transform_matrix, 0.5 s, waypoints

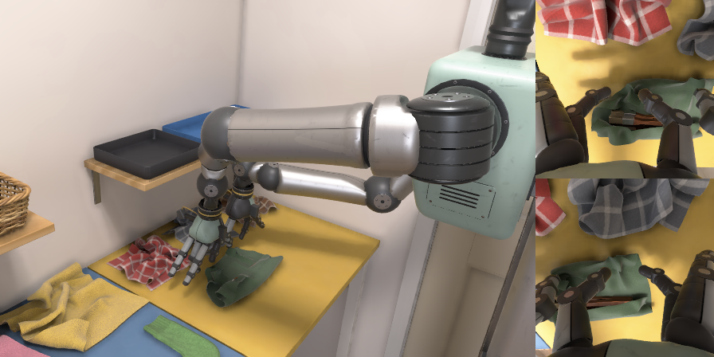R 617 -72 853, 8 0 -100, -1 -100 0, 40, tips 0 -29 145, 23 99 132, 0 28 147, -23 101 131. L 610 74 851, 7 0 -100, 0 -100 0, 40, tips 0 30 145, 23 -102 130, 0 -28 147, -23 -99 132. Base. Camera -24 854 1549, 47 -79 -41, -84 -54 8
right matrix: 0.996 -0.008 0.085 0.617 -0.008 -1.000 -0.001 -0.072 0.085 0.000 -0.996 0.853; gripper: 0.040; thumb: 0.000 -0.029 0.145; index: 0.023 0.099 0.132; middle: 0.000 0.028 0.147; ring: -0.023 0.101 0.131
left matrix: 0.997 0.003 0.074 0.610 0.003 -1.000 -0.005 0.074 0.074 0.005 -0.997 0.851; gripper: 0.040; thumb: 0.000 0.030 0.145; index: 0.023 -0.102 0.130; middle: 0.000 -0.028 0.147; ring: -0.023 -0.099 0.132
base: 0.000 0.000 0.000

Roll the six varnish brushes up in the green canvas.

right matrix: 0.997 -0.008 0.083 0.572 -0.008 -1.000 -0.002 -0.071 0.083 0.001 -0.997 0.878; thumb: 0.000 -0.030 0.145; index: 0.023 0.103 0.129; ring: -0.023 0.103 0.129
left matrix: 0.997 0.002 0.072 0.568 0.002 -1.000 -0.004 0.081 0.072 0.004 -0.997 0.878; thumb: 0.000 0.031 0.145; index: 0.023 -0.103 0.129; ring: -0.023 -0.103 0.129
